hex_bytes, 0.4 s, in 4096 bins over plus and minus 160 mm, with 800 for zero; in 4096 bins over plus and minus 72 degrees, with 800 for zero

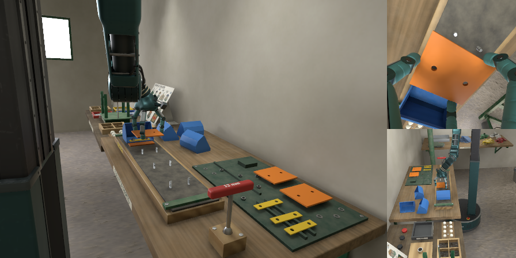R -183 283 996, 1 100 0, -89 0 -46, 111, tips 0 -63 154, 56 32 153, -56 32 153. Base. Camera 1242, 1 26 97, 100 -4 0

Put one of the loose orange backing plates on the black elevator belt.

8B48168488008008005938008008007F380780080D80D800800800800
